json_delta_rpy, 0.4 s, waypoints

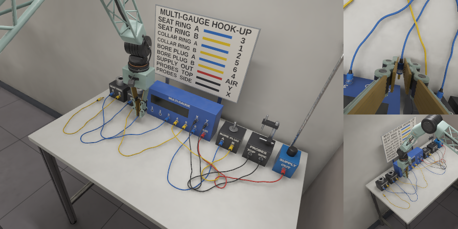R 891 161 68, 1 0 -100, -8 100 0, 13. Base. Camera 193 -384 754, 70 37 -62, 52 -85 8

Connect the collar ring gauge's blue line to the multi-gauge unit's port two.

{"arm": {"position": {"x": 28.6, "y": -64.7, "z": -1.4}, "rotation": {"roll": 0.2, "pitch": 0.3, "yaw": -4.1}, "grip": 0.00}, "base": {"forward": 0.1, "left": 0.0, "turn_left": 0.0}}
